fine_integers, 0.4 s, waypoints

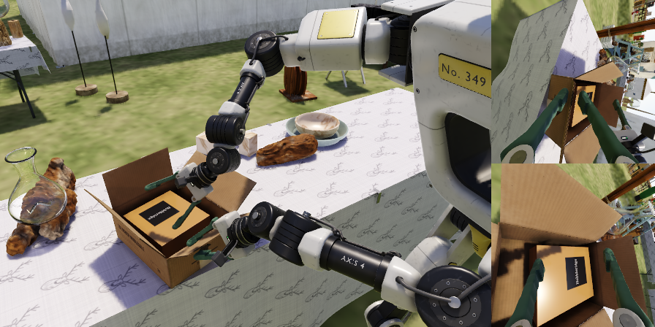R 712 -408 191, 69 -29 -66, 41 -60 69, 124. L 655 -197 198, 56 -55 -62, 29 -57 77, 22. Camera 750 484 856, -27 -81 -52, -95 32 -1
71162,-40775,19144,22577,9065,7758,12400,65504,-19706,19805,21923,6625,5363,2178

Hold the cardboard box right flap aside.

78921,-38895,25386,21166,11397,6820,12400,66141,-20363,19030,21885,6620,5374,0
